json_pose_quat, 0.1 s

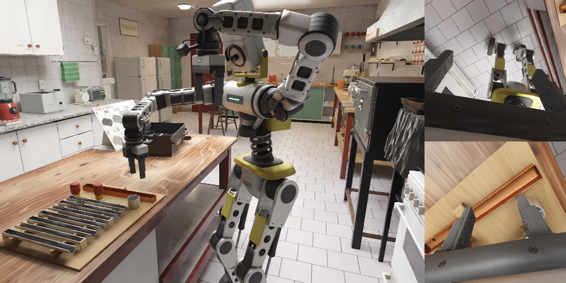R 487 -106 113, -2 -2 -100, -29 96 -1, 60. L 341 217 426, 0 0 -100, 0 -100 0, 110. Base. Camera 719 944 527, -46 -85 -27, -88 47 -1
{"right": {"position": [0.487, -0.106, 0.113], "rotation": [0.013, 0.149, -0.989, 0.009], "gripper": 0.060}, "left": {"position": [0.341, 0.217, 0.426], "rotation": [0.000, -1.000, -0.001, 0.000], "gripper": 0.110}, "base": [0.000, 0.000, 0.000]}

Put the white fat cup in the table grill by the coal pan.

{"right": {"position": [0.512, -0.054, 0.106], "rotation": [0.004, 0.123, -0.992, 0.007]}, "left": {"rotation": [0.000, -1.000, -0.001, -0.001]}}
